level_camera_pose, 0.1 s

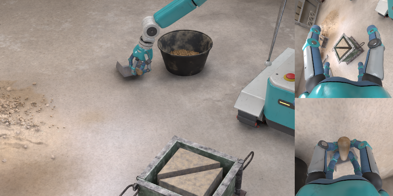R -78 1089 1741, -28 96 1, -80 -24 54, 27, tips 0 -18 121, 18 0 121, 0 22 122, -22 0 122. L 403 756 1081, -73 47 50, 60 9 79, 126, tips 0 73 123, 73 0 123, 0 -73 123, -73 0 123. Camera 1168, -2 58 82, 100 3 0
R480772685472596501420476554027t500500500i500500500m500500500r500500500 L601689520427547550560509579126t500500500i500500500m500500500r500500500

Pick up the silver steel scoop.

R481766684474596494419481556011t500521487i469502480m499465477r535502477
